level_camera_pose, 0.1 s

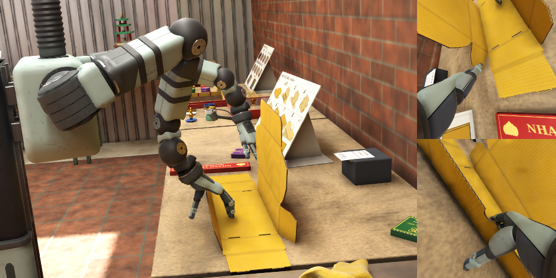R -31 517 1236, -7 100 -1, 98 7 21, 81, tips 12 -10 103, 18 89 104, 3 89 105, -11 90 102. L 85 479 1591, -14 96 24, -56 -28 78, 25, tips 47 -87 63, 22 -120 82, 4 -129 86, -15 -122 81. Base. Camera 537, -2 25 97, 100 7 0
R492629559493600499598507521081t500500500i500500500m500500500r500500500 L521620648486596524444472578025t500500500i500500500m500500500r500500500 B500500500

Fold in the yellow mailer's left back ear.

R492633559493600499598507521081i500501500m501500500 Li500500501r500501500
